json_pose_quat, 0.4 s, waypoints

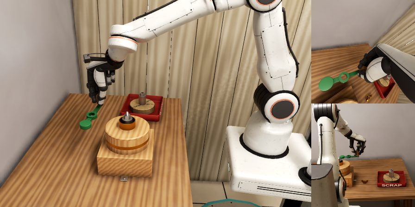R 685 -9 178, 6 4 -100, 69 -72 2, 9, tips 22 48 176, 34 73 177, 9 83 177, -14 61 79, -31 60 72. Base. Camera 348 844 641, 12 -87 -47, -99 -16 4
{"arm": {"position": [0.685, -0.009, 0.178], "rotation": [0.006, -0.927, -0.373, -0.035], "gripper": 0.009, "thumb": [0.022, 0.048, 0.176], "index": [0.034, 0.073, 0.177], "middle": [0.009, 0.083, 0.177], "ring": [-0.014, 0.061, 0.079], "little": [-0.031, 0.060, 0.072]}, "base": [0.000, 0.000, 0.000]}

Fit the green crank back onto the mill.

{"arm": {"position": [0.610, 0.026, 0.267], "rotation": [-0.031, -0.906, -0.421, -0.013], "gripper": 0.000, "thumb": [0.026, 0.085, 0.161], "index": [0.030, 0.060, 0.170], "middle": [0.007, 0.065, 0.169]}}
